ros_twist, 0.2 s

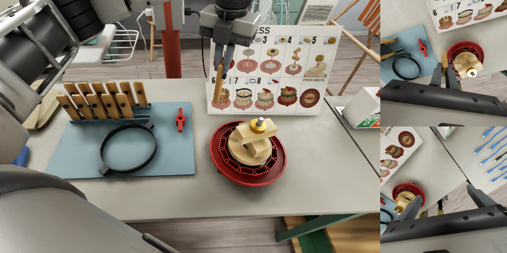R 562 -273 301, 0 0 -100, 0 -100 0, 110. L 502 135 262, 0 0 -100, -4 -100 0, 11. Base. Head 26 52. Camera 108 33 527, 56 27 -78, 43 -90 0

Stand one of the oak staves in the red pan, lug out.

right_twist: {linear: {x: 0.000, y: 0.000, z: 0.000}, angular: {x: 0.00, y: 0.00, z: 0.00}}
right_gripper: {position: 0.110}
left_twist: {linear: {x: 0.014, y: -0.269, z: 0.069}, angular: {x: 0.01, y: 0.04, z: 1.10}}
left_gripper: {position: 0.000}
cmd_vel: {linear: {x: 0.000, y: 0.000}, angular: {z: 0.00}}
head: {pan: 0.00, tilt: 0.00}
